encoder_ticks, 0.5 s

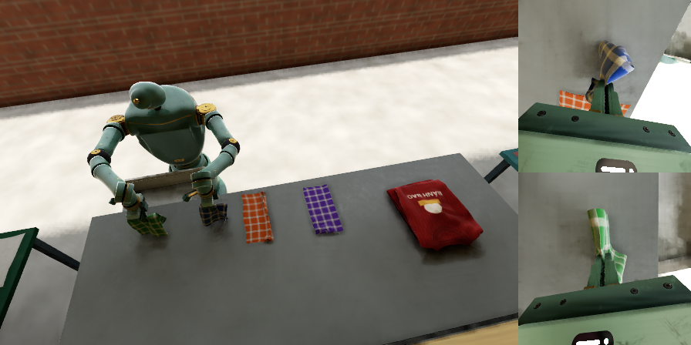R joints 119 6 -96 47 -119 118 93, 663 -85 949, 1 -2 -100, -100 3 -1, 4. L joints 106 25 -67 60 133 -141 -1, 659 222 950, 0 1 -100, -100 -1 0, 4. Torso joints 184. Base. Camera 1292 386 1955, -62 6 -78, 16 99 -4
3396,2119,961,2584,695,3389,3102,4,3251,2327,1284,2731,3556,439,2033,4,184,0,0,2048

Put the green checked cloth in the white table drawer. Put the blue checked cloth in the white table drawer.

3405,2197,971,2721,703,3381,3091,0,3260,2354,1257,2785,3587,450,2106,5,184,0,0,2048
